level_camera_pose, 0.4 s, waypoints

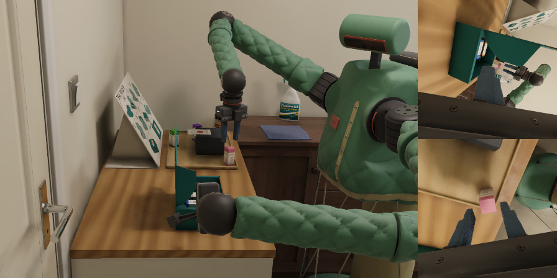R 98 538 1540, 0 100 0, 84 0 54, 42. L 1 523 999, -17 37 91, -7 -93 36, 0. Camera 647, 1 33 94, 100 -4 0
R525634635500600500584500554042 L500631500483537591493407536000

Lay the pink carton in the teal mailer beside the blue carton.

R524645635500600500585500552042
